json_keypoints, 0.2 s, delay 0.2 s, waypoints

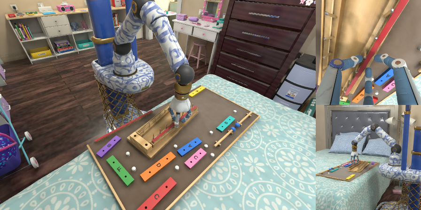R 578 -27 71, 0 1 -100, 100 5 0, 33, tips 0 -24 146, 22 12 146, -21 13 147. Base. Camera 900 -440 597, -58 51 -64, 65 76 1
{"arm": {"points": [577.9, -28.0, 190.8, 551.2, -28.5, 70.8, 604.4, -25.9, 70.8], "thumb": [0.0, -24.3, 146.5], "index": [21.6, 12.0, 146.3], "middle": [-21.4, 12.7, 147.0]}, "base": [0.0, 0.0, 0.000]}

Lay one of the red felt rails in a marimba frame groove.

{"arm": {"points": [575.8, -27.9, 188.5, 549.7, -28.2, 68.4, 602.7, -24.1, 68.7], "thumb": [0.0, -24.8, 147.3], "index": [22.1, 12.5, 146.3], "middle": [-21.2, 12.7, 147.1]}, "base": [0.3, -0.3, 0.000]}
